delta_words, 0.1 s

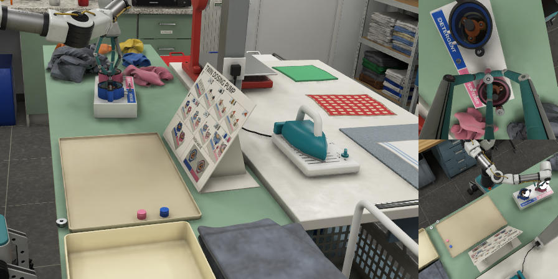R -358 627 2049, 0 100 0, -79 0 61, 20, tips 0 -16 199, 16 4 199, -12 12 199. Base. Camera 752, 3 40 92, 100 -7 0

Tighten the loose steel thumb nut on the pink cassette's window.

R left 1 up 1 cw 33 close 15t500515495i476500493m514481492 B500500500
